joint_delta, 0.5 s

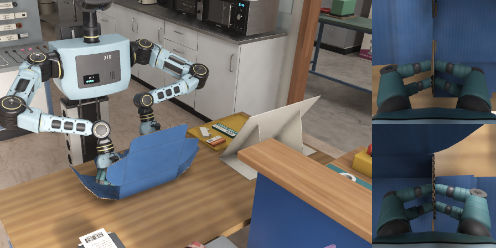R joints 72 41 -94 105 -131 70 -18, 521 -133 36, 41 1 -91, 1 -100 0, 0, tips 19 -6 107, 19 6 107, -19 7 107, -19 -6 107. L joints 67 45 -95 131 -138 85 0, 383 111 43, 36 1 -93, 1 -100 -1, 0, tips 19 5 107, 19 -8 107, -19 -7 107, -19 6 107. Torso joints 668. Base. Camera 1599 -583 890, -73 51 -45, 56 83 3

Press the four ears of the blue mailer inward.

R498497498494498497498500t500508494i500486486m500488491r500512492 L524441578281820513304500t500492494i500513489m500513489r500488489 B500500500
